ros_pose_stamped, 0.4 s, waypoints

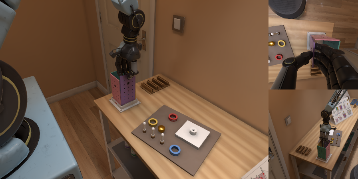R 569 344 1029, -3 14 -99, 1 99 14, 0, tips 0 -12 175, 30 10 178, 0 10 178, -30 10 178. Base. Camera 158 -308 1474, 46 68 -57, 81 -58 -3
pose: {position: {x: 0.5687, y: 0.3445, z: 1.0291}, orientation: {x: -0.002, y: -0.998, z: -0.069, w: 0.014}}
gripper: {position: 0.0000}
thumb: {thumb_x: 0.0000, thumb_y: -0.0115, thumb_z: 0.1751}
index: {index_x: 0.0303, index_y: 0.0096, index_z: 0.1776}
middle: {middle_x: 0.0000, middle_y: 0.0096, middle_z: 0.1780}
ring: {ring_x: -0.0303, ring_y: 0.0098, ring_z: 0.1777}
base: {forward: 0.0000, left: 0.0000, turn_left: 0.000}

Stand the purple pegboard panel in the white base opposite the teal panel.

pose: {position: {x: 0.5686, y: 0.3447, z: 1.0241}, orientation: {x: -0.002, y: -0.998, z: -0.069, w: 0.013}}
thumb: {thumb_x: 0.0000, thumb_y: 0.0108, thumb_z: 0.1633}
index: {index_x: 0.0303, index_y: -0.0033, index_z: 0.1717}
middle: {middle_x: 0.0000, middle_y: -0.0034, middle_z: 0.1726}
ring: {ring_x: -0.0303, ring_y: -0.0021, ring_z: 0.1728}
